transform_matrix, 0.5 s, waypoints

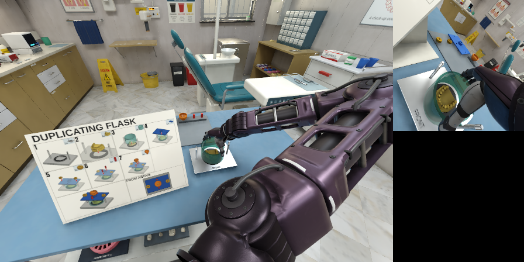R 255 -454 82, 0 1 -100, 93 -36 0, 81, tips 13 -16 100, 18 96 101, 4 93 103, -10 89 102, -24 85 87. Base. Head -57 41. Camera 95 -74 529, 41 -63 -66, -84 -54 0
matrix: 0.358 0.934 0.003 0.255 0.934 -0.358 0.013 -0.454 0.014 -0.002 -1.000 0.082; gripper: 0.081; thumb: 0.013 -0.016 0.100; index: 0.018 0.096 0.101; middle: 0.004 0.093 0.103; ring: -0.010 0.089 0.102; little: -0.024 0.085 0.087
base: 0.000 0.000 0.000
head: -0.999 0.720

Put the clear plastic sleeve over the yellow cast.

matrix: 0.363 0.932 0.001 0.255 0.931 -0.363 0.023 -0.455 0.022 -0.008 -1.000 0.070; thumb: 0.009 -0.007 0.103; index: 0.015 0.082 0.106; middle: 0.005 0.085 0.105; ring: -0.009 0.082 0.103; little: -0.024 0.087 0.087
